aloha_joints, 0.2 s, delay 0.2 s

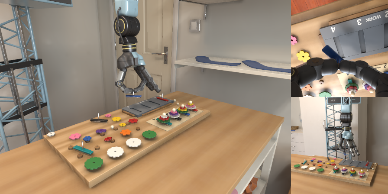R joints -5 65 -2 115 25 -7 -65, 599 8 114, 10 -7 -99, 72 69 3, 0, tips 0 -14 157, 30 106 172, 0 9 159, -30 106 172. Torso joints 881. Camera 895 -757 373, -28 90 -32, 95 30 -1
[-0.084, 1.140, -0.031, 2.011, 0.436, -0.119, -1.128, 0.00, 0.000, -0.014, 0.157, 0.030, 0.106, 0.172, 0.000, 0.009, 0.159, -0.030, 0.106, 0.172, 0.881]

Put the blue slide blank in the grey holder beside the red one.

[-0.332, 1.188, -0.175, 1.877, 0.697, 0.026, -0.891, 0.00, 0.000, -0.012, 0.156, 0.030, 0.109, 0.170, 0.000, 0.005, 0.157, -0.030, 0.109, 0.170, 0.881]
